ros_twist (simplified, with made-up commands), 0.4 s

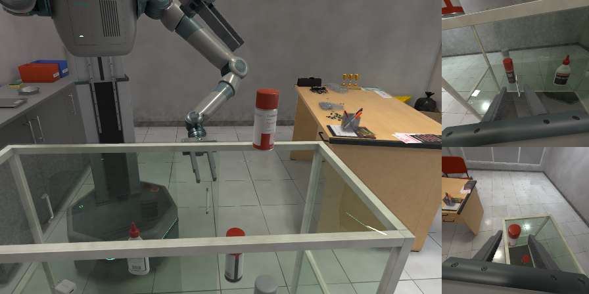R 714 266 1160, 44 56 -70, 79 -62 0, 70. L 598 234 709, 86 -18 -48, -21 -98 -1, 46. Camera 1392 -116 1233, -81 41 -42, 44 90 2

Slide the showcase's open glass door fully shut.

right_twist: {linear: {x: 0.000, y: 0.000, z: 0.000}, angular: {x: 0.00, y: 0.00, z: 0.00}}
right_gripper: {position: 0.070}
left_twist: {linear: {x: -0.004, y: -0.004, z: -0.014}, angular: {x: 0.00, y: 0.02, z: 0.00}}
left_gripper: {position: 0.046}
